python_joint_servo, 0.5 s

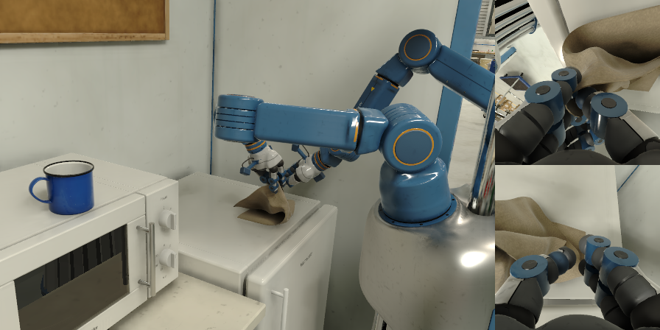R joints -37 68 0 103 -156 35 -140, 495 218 970, 65 43 -62, 69 -67 26, 2, tips 0 -13 115, 15 11 120, -15 12 120. L joints 72 68 73 98 121 -73 51, 432 294 980, -8 -47 -88, 82 48 -33, 0, tips 0 5 116, 19 -5 118, -17 -9 120. Torso joints 287. Camera -715 722 1426, 91 -27 -31, -27 -96 5
right.servo_j([-0.637, 1.194, 0.005, 1.801, -2.717, 0.611, -2.438])
right.gripper.move(0.002)
right.move_thumb(0.000, -0.013, 0.115)
right.move_index(0.015, 0.011, 0.120)
right.move_middle(-0.015, 0.012, 0.120)
left.servo_j([1.254, 1.179, 1.268, 1.702, 2.104, -1.280, 0.882])
left.gripper.move(0.000)
left.move_thumb(0.000, 0.005, 0.116)
left.move_index(0.019, -0.005, 0.118)
left.move_middle(-0.017, -0.009, 0.120)
torso.move(0.287)

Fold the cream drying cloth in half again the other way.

right.servo_j([-0.635, 1.184, 0.006, 1.830, -2.721, 0.635, -2.429])
right.gripper.move(0.000)
right.move_thumb(0.000, 0.000, 0.108)
right.move_index(0.015, -0.002, 0.114)
right.move_middle(-0.015, -0.002, 0.114)
left.servo_j([1.260, 1.172, 1.270, 1.723, 2.108, -1.275, 0.892])
left.move_thumb(0.000, -0.012, 0.104)
left.move_index(0.015, 0.007, 0.111)
left.move_middle(-0.015, 0.006, 0.110)
